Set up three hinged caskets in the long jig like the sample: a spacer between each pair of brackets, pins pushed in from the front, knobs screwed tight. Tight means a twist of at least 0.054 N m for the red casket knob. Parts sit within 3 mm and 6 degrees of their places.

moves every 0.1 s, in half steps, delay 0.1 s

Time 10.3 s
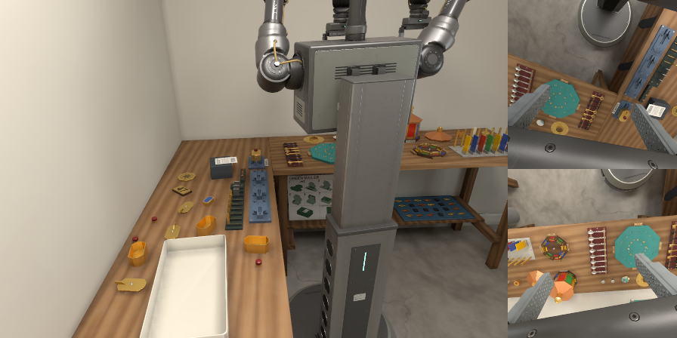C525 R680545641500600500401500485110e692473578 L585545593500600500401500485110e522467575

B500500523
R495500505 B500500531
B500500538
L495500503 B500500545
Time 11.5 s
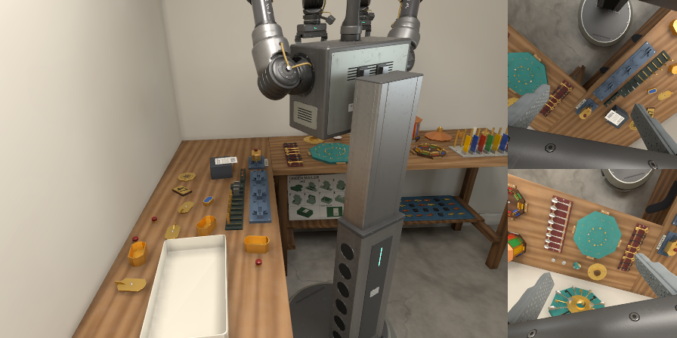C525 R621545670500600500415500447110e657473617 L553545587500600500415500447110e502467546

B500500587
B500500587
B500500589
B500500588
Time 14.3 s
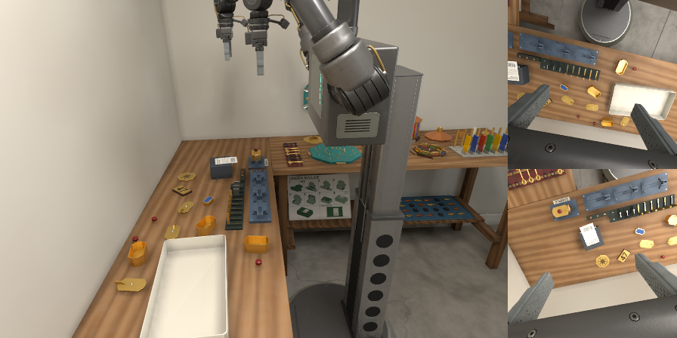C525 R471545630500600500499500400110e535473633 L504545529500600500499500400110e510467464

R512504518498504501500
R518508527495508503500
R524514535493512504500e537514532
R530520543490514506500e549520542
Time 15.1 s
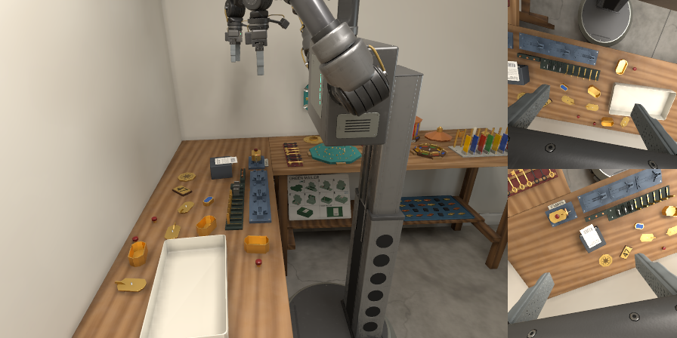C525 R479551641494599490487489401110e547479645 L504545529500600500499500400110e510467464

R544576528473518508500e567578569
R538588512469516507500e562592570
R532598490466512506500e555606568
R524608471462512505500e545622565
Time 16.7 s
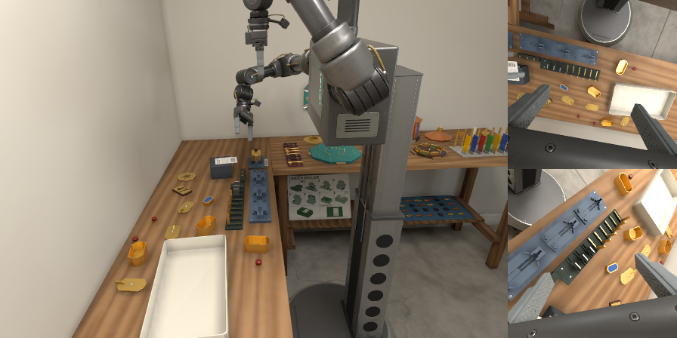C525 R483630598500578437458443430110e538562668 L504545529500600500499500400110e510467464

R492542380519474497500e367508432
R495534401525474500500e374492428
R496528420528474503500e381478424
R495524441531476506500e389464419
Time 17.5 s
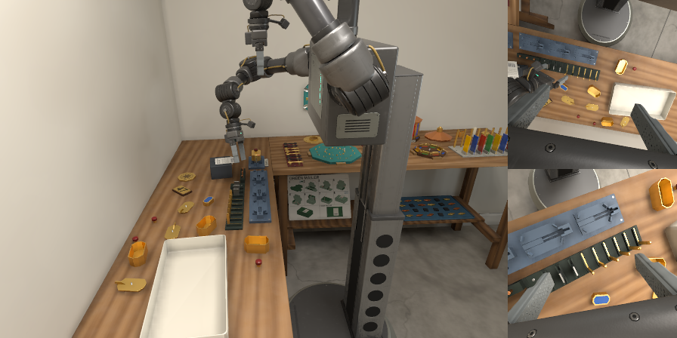C525 R480643566514594468484470406110e494558641 L504545529500600500499500400110e510467464

R479502509529486516500e450444437
R478498515527490515500e459448444
R477494519523492514500e469450451
R479494517520492511500e475458454
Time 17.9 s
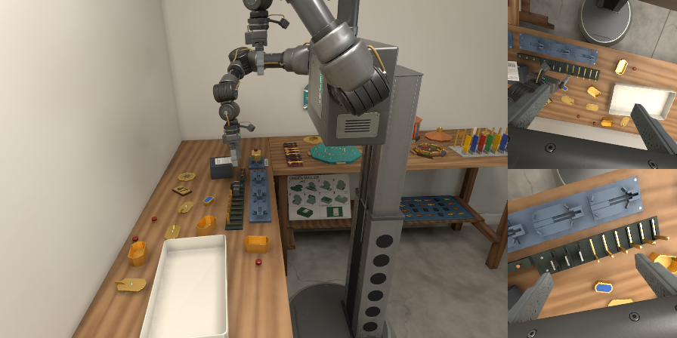C525 R476643567507599487494488401110e485547629 L504545529500600500499500400110e510467464

R479492515516494510500e482466466
R486496513513496507500e488478476
R490494508e493484486
R497498503
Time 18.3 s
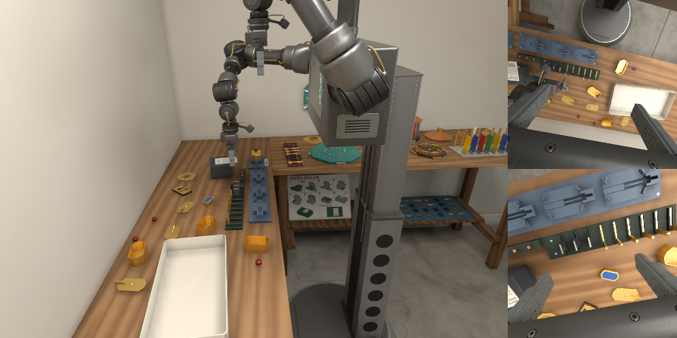C525 R472643570501600498499498400110e481540622 L504545529500600500499500400110e510467464

hold
hold
R500510500500500500460 L499504496500496500460
R500528500500500500460e499534502 L495510486500488500460
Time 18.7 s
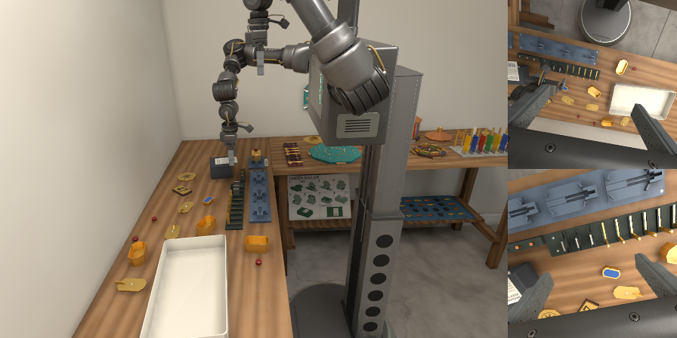C525 R472642571500600500499500400110e480540621 L504545529500600500499500400110e510467464

R500568500500498500460e500572500 L488526466500470500460e488506491
R500604500500498500460 L480542443500450500460e457526452
R502620501502500501460e504608491 L473562421500430500461e439542431
R501610498502500501460e510602492 L466572407502418501500
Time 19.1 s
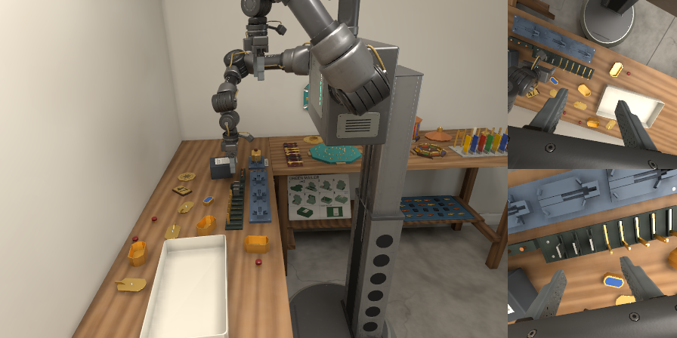C525 R472656571500600500500500400066e480550621 L502551522500600500521500402057e507469460

R499576498500500500460 L464576400500412500500
R500544500 L468578399500410500500
R500514500499500502500 L470576399500410500500
L470576401500410500500
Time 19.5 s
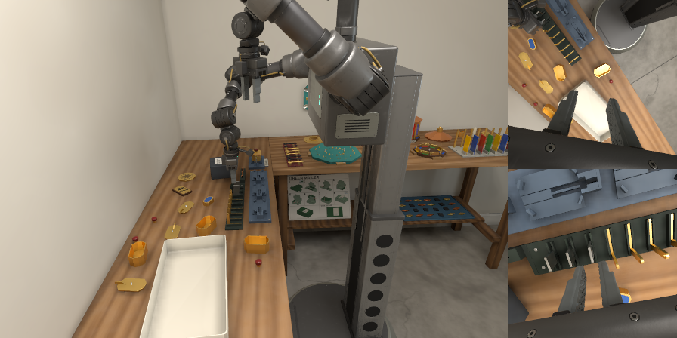C525 R471669571501600500500500400018e482565620 L496563506500600500565500424040e494479444

L468576401500410500500e473554414
R500500500 L466578400500408500500e478556416
L466578400500410500500e485558415
L466578400500410500500e487564414
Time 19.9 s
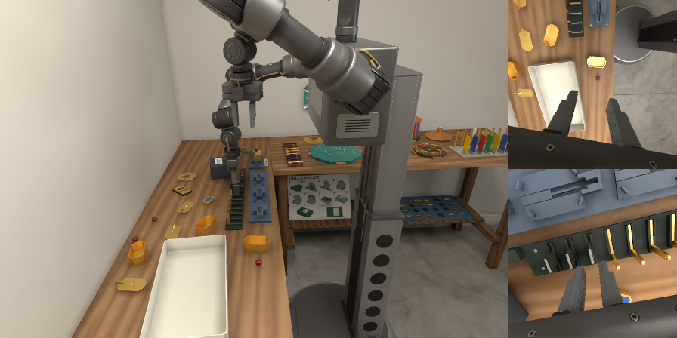C525 R472670571500600500500500400019e482565620 L489580485500600501598500481040e488490427

L466578400498410499500e493566414
L468576401498410499500e499566415
L468578401498410501500e506568415
L466576400499410502500e514568415
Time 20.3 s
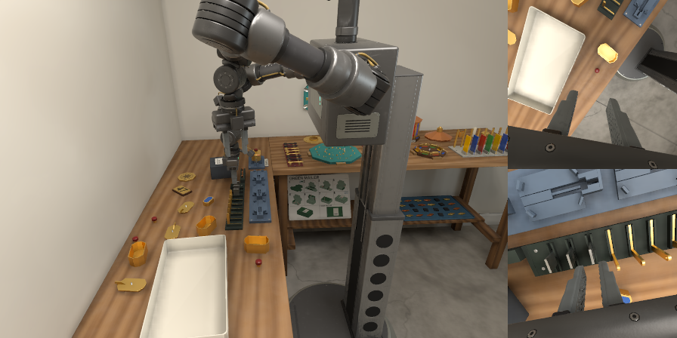C525 R472670571500600500500500400019e482565620 L482595466501600500592499539040e487503411

L468578401499410502500e520570416
L466576400500410500500e525570420
L468576401500410500500e530570425
L467574403499412502500e534560432
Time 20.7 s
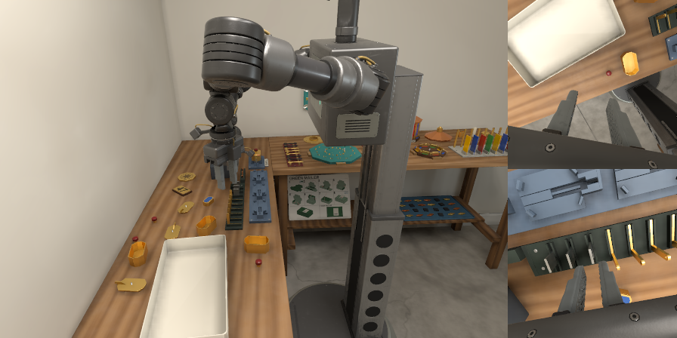C525 R472670571500600500500500400019e482565620 L477608450500600500561500579040e490516395

L471570412499420502500
L474558425498434501500
L484538450500456500500
L491520473499474502500
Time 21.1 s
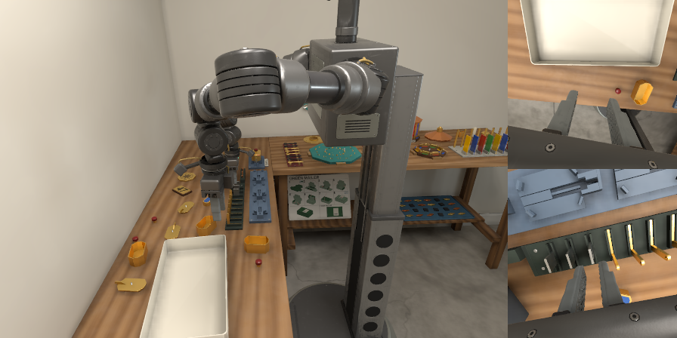C525 R472670571500600500500500400019e482565620 L471622431500600500509500600040e496527383

L496508491
hold
hold
hold
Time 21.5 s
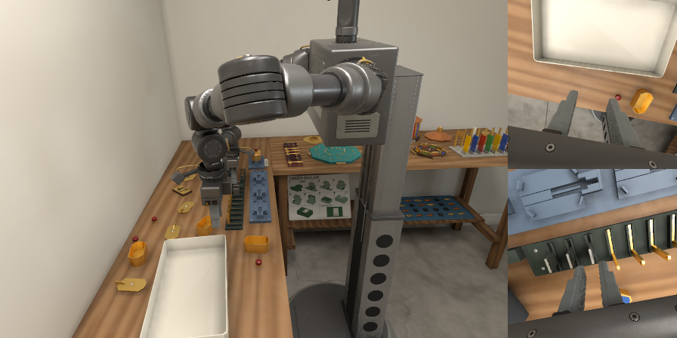C525 R472670571500600500500500400019e482565620 L470624429500600500501500600040e497529381

hold
R500504500
R500512500
R499530502
R499546502
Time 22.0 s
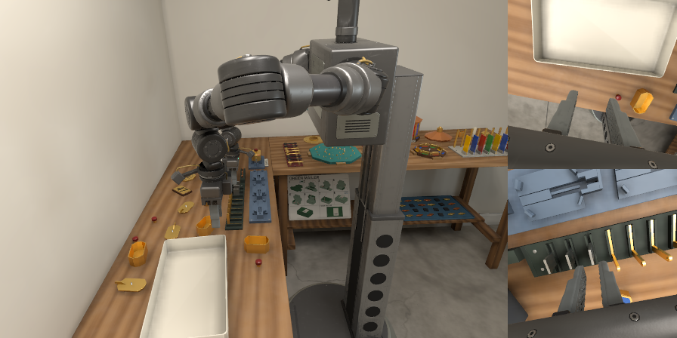C525 R472671571500600500500500400019e482566620 L470624429499600500502500600040e497529381

R499558502
R500558500
R500544500
R500524500499500502481
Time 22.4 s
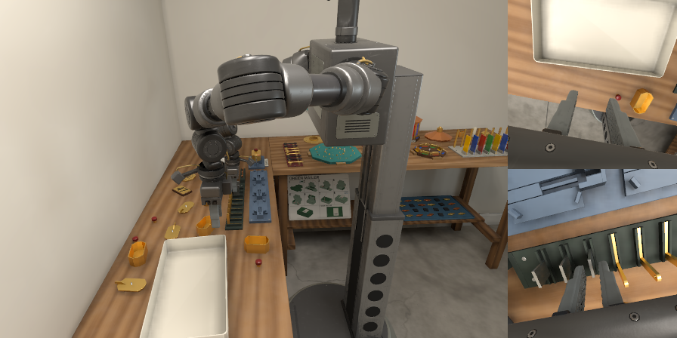C525 R471681571500600500500500400019e483573618 L470623429499600500502500600040e497529381

R500508500
Re499498498
hold
R500498500
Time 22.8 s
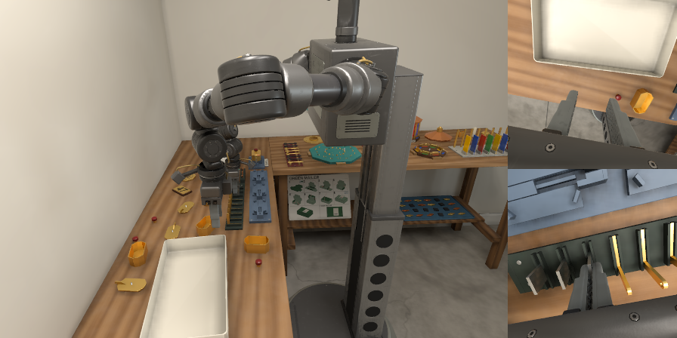C525 R472683571500600500500500400003e484575617 L470623429499600500502500600040e497529381

R500490500
R500476500
R503458497500496500500
R507450489500490500500
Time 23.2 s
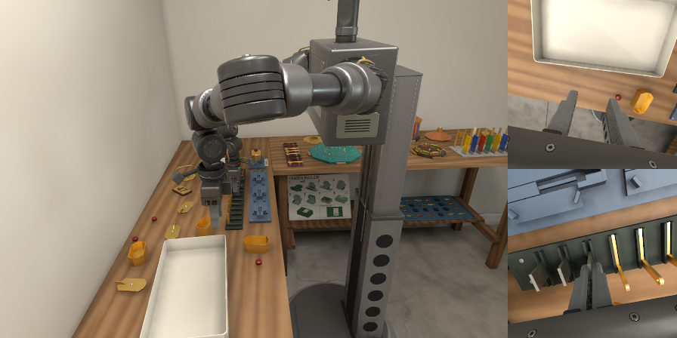C525 R471681571499600500500500400003e483573617 L470624429500600500502500600040e497529381

R518460472500472500500
R529480454500452500500e478484463
R540494434501432498500
R547500421501420498500
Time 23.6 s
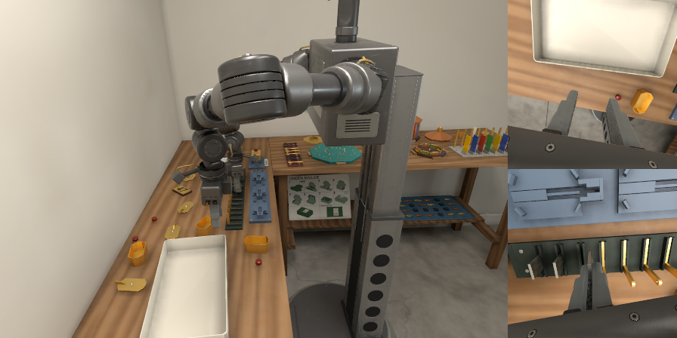C525 R474674566499600500516500401003e481569616 L470623429499600500502500600040e497529381

R551498414501414498500
R556500413500412500500e476506409
R554500413500410500500e478502403
R556500413500410500500e481502398
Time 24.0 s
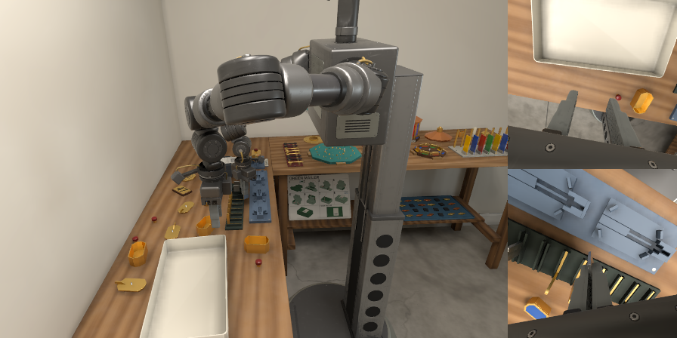C525 R485674549500600500570500428003e476570601 L470623429499600500502500600040e497529381

R553500415500412500500e487504398
R552500418500416500500e493504399
R543498429500426500500
R535500443500442500500
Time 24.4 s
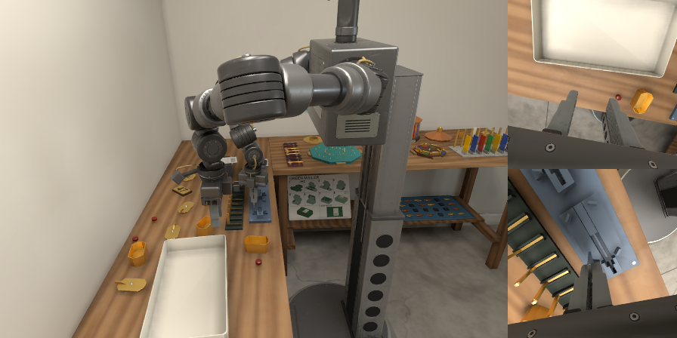C525 R495675534500600500597500477003e473570582 L470623429499600500502500600040e497529381

R521502466500464500500
R512506485500482500500
R503506497
R500508500
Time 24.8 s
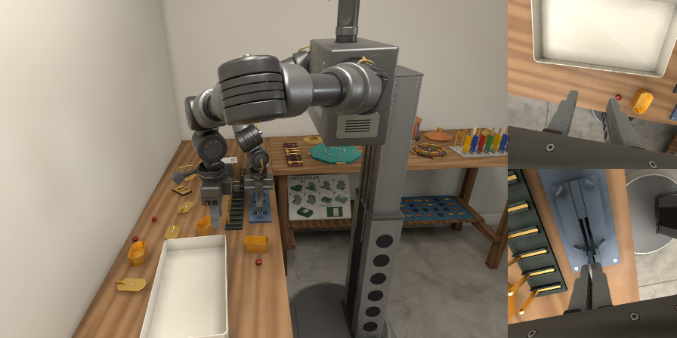C525 R499675527500600500600500499003e474571572 L470624429499600500502500600040e497529381

hold
hold
hold
hold
R502502501
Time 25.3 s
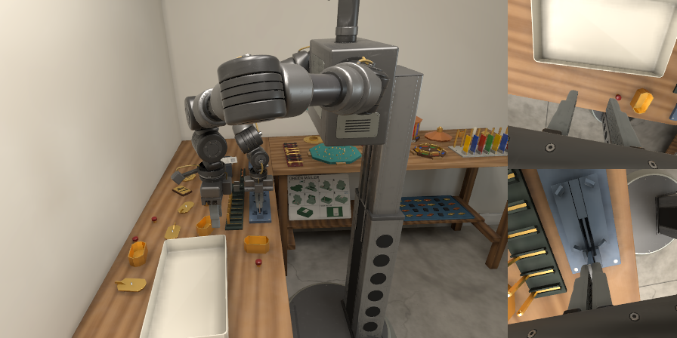C525 R499676527500600500600500500003e474572572 L470624429499600500502500600040e497529381

R502506501
R502510501
R500512500
R500512500
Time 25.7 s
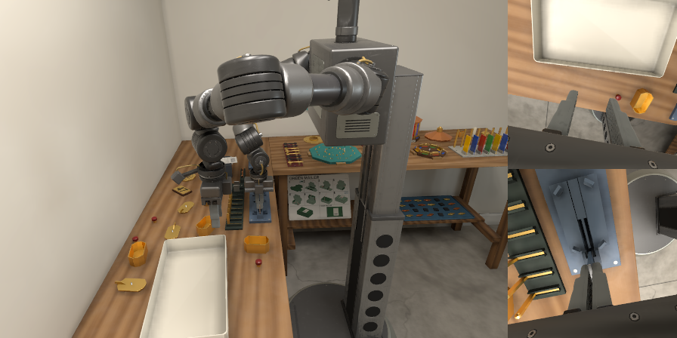C525 R499677527500600500600500500003e474573572 L470623429499600500502500600040e497529381

R501512498
R501512498
R501512498e505516505
R500512500e507522512
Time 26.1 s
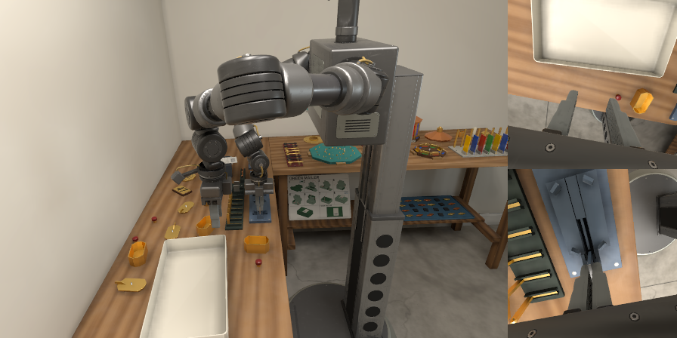C525 R499680527500600500600500499003e475575572 L470623429499600500502500600040e497529381

R500512500e509526515
R500510500
R500510500
hold
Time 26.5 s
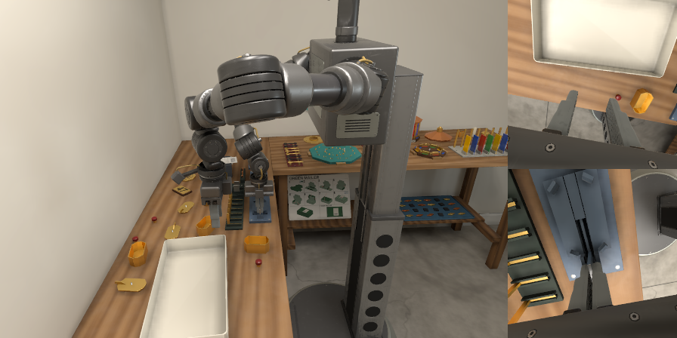C525 R499682527500600500600500500003e476579574 L470624429499600500502500600040e497529381

hold
hold
R500500500500500500512
hold
hold
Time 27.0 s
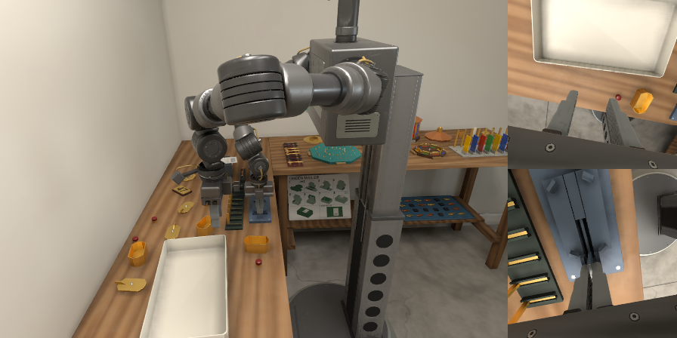C525 R499682527500600500600500500003e477579574 L470623429499600500502500600040e497529381

hold
R502494501
R502482501
R499468502
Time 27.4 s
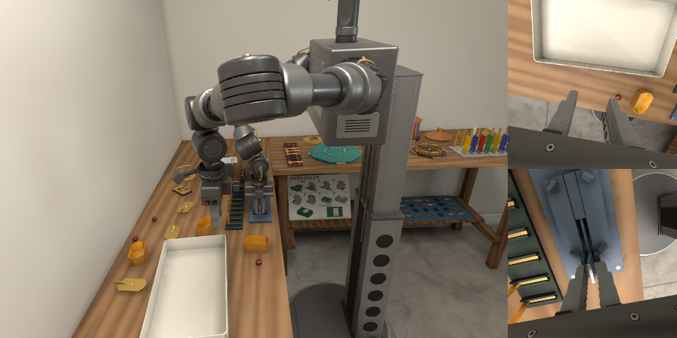C525 R499682527500600500600500500015e476579574 L470624429499600500502500600040e497529381

R497452503500502500500
R492456516500514500500
R482470537500532500500
R469490564501552498503
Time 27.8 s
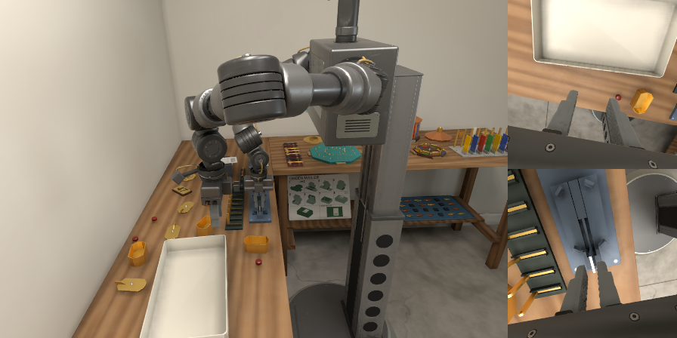C525 R498675528499600500600501497015e475574575 L470624429499600500502500600040e497529381

R457498586500570500500e503490602
R449500600498584499500e510488614
R448500606500590500500
R446500606500590500500
